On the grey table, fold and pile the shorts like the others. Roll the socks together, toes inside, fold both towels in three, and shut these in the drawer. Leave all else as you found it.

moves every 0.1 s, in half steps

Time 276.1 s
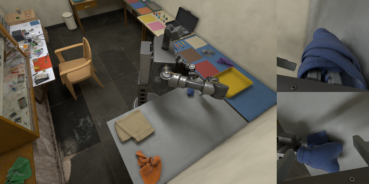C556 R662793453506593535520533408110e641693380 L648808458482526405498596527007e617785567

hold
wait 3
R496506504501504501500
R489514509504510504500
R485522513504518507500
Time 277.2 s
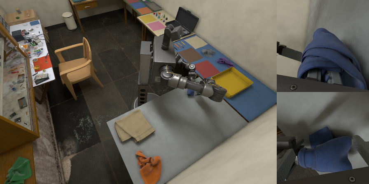C556 R657801458507592539497539408110e642702380 L648808458482526405498596527007e617785567

R486518512506514505500
R492510506503508503500
hold
hold
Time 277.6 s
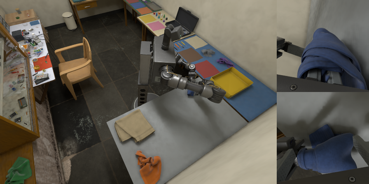C556 R656803459507591540492541409110e642705380 L648808458482526405498596527007e617785567

hold
R500502500
R501504501
R501508501
R500510503
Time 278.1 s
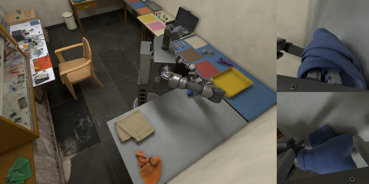C556 R656803459507591540492541409110e642706380 L648808458482526405498596527007e617785567

R499510504
R499510504
R502512504
R502512504
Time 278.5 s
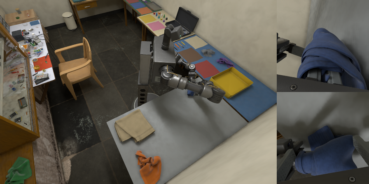C556 R656806460507591540492541409110e643708381 L648808458482526405498596527007e617785567

R500512503
R499512504
R499512504
R499512504e505502510
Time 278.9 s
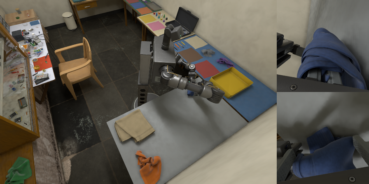C556 R656808461507591540492541409110e643710382 L648808458482526405498596527007e617785567

R500510503e505500510
R501508501e503502508
Re502502504
hold
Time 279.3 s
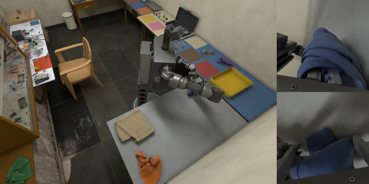C556 R656810461507591540492541409110e644710383 L648808458482526405498596527007e617785567

hold
R499500501
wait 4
L501498501
L502498504
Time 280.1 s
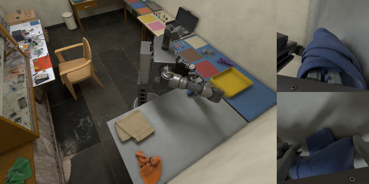C556 R656810461507591540492541409110e644710383 L648808458482526405498596527007e617785568

R497502500 L503498508
R497504500497500500500 L503496511
R497504500 L502496513
R497504500 L503494514
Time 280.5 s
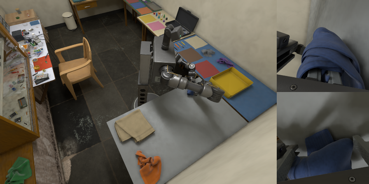C556 R656810462508591540491540409110e644710384 L648807460482526405498596527007e617785569

R496504499 L503494514
R496504499497500500500 L505494513
R494504497496500502500 L505496513
R493504499494498500500 L506496514
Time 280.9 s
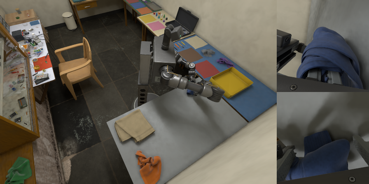C556 R656811462508592539490539409110e644710385 L648807462482526405498596527007e616785571

R493504499493498502500 L505494515
R493504499493498502500 L506494514
L507494513
R494504497494496500500 L507494510
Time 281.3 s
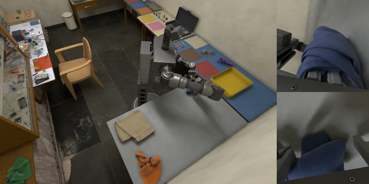C556 R656811462507593536489537408110e645709387 L648806464482526405498596527007e616785572

hold
L504496504500500500500
L506496503
R493504496
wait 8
L506496503500500500503
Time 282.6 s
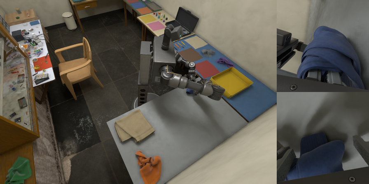C556 R656811462507593535490536407110e645709388 L648806464482526405498596527007e616784573

hold
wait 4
L507494504
R491506495
R489508495497494500500 L510492507
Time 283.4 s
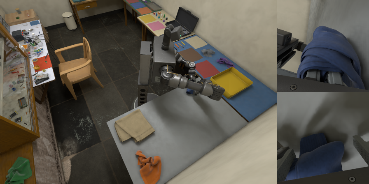C556 R656811462507593535490536407110e645709387 L648806465481526405498596527009e617784573

R489508495 L512490508
L514488511
R489508495 L517488514
L516490515
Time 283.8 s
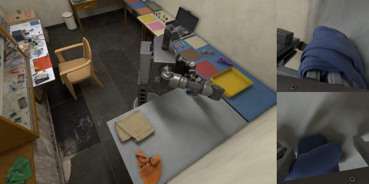C556 R656811462508593535489536407110e645709387 L649805466481527405498596527009e617784574

R489508495497492500500 L515490517
L515490517
L513490518
L513492518
